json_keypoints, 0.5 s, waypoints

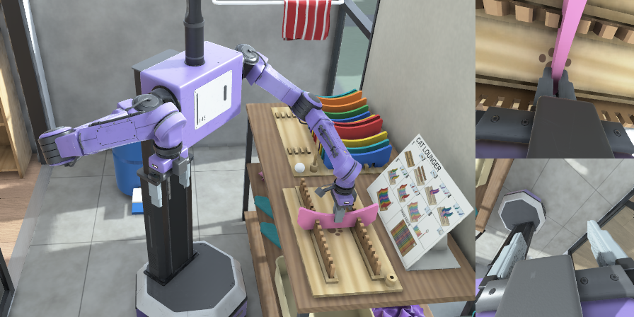R 327 -429 419, 0 0 -100, 0 -100 0, 94. L 586 122 76, 0 0 -100, 68 -73 1, 11. Base. Camera 1026 -1141 1244, -46 67 -59, 81 59 4
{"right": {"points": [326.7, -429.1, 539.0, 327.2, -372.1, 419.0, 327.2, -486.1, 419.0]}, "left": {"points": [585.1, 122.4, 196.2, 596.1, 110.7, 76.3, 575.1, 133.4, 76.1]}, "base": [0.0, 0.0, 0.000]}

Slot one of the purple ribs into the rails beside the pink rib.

{"right": {"points": [328.6, -428.4, 538.9, 328.9, -371.5, 418.9, 328.9, -485.5, 418.9]}, "left": {"points": [585.2, 123.2, 194.0, 601.0, 106.2, 74.0, 569.8, 140.0, 74.0]}}
